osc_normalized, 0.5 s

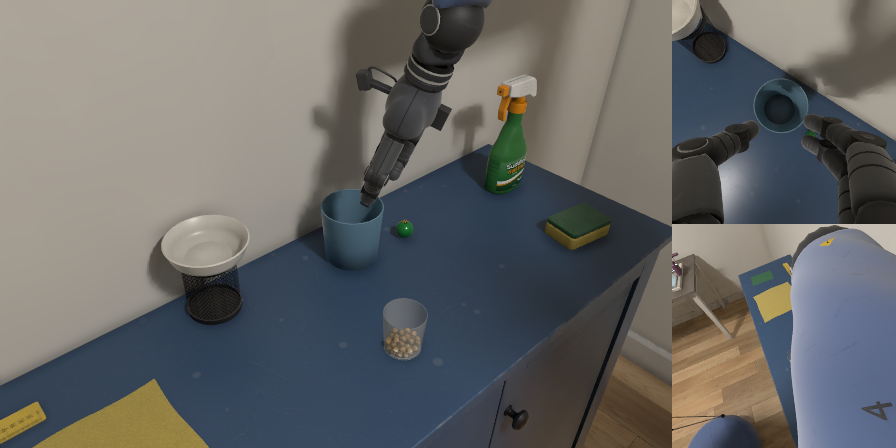R 659 -633 962, 30 -14 -94, -29 -95 5, 57, tips 0 -44 176, 15 35 178, -15 35 178. Camera 661 157 1443, 7 -81 -59, -100 -8 0

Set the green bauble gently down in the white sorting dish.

[-0.277, -0.225, -0.259, -0.027, 0.015, 0.090, 0.41, 0.000, 0.028, 0.000, 0.000, -0.011, 0.000, 0.000, -0.028, -0.003]
